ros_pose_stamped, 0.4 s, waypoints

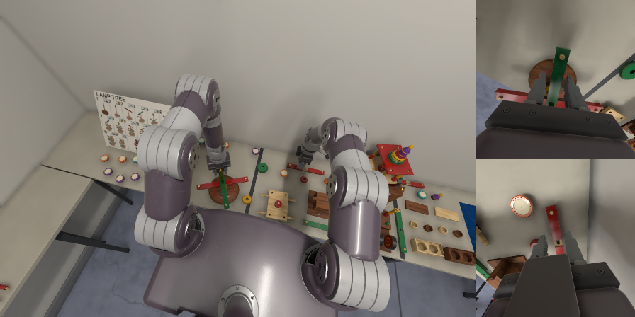R 545 -164 58, 0 0 -100, 100 0 0, 37. L 382 198 97, 0 0 -100, 43 -90 0, 37. Base. Camera 9 17 916, 49 13 -86, 25 -97 0
right_pose: {position: {x: 0.5447, y: -0.1638, z: 0.0578}, orientation: {x: 0.707, y: 0.708, z: 0.001, w: 0.001}}
right_gripper: {position: 0.0369}
left_pose: {position: {x: 0.3823, y: 0.1985, z: 0.0972}, orientation: {x: 0.975, y: 0.222, z: -0.002, w: 0.002}}
left_gripper: {position: 0.0369}
base: {forward: 0.0000, left: 0.0000, turn_left: 0.000}

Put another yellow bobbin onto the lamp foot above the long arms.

right_pose: {position: {x: 0.5448, y: -0.1637, z: 0.0577}, orientation: {x: 0.707, y: 0.708, z: 0.002, w: 0.001}}
left_pose: {position: {x: 0.4302, y: 0.2228, z: 0.1201}, orientation: {x: 0.947, y: 0.321, z: 0.004, w: -0.002}}
left_gripper: {position: 0.0547}
base: {forward: 0.0000, left: 0.0002, turn_left: 0.000}
